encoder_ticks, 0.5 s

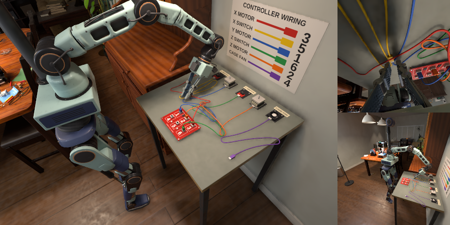R joints 1 73 0 59 -7 85 -9, 502 -42 848, -59 -11 -80, 19 -98 -1, 18. Torso joints 430. Base. Camera 227 -716 1507, 16 66 -73, 92 -36 -12
2061,2878,2050,2715,1967,3016,1944,18,430,0,0,2048

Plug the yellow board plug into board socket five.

2057,2922,2052,2619,1969,3067,1942,18,430,0,0,2048
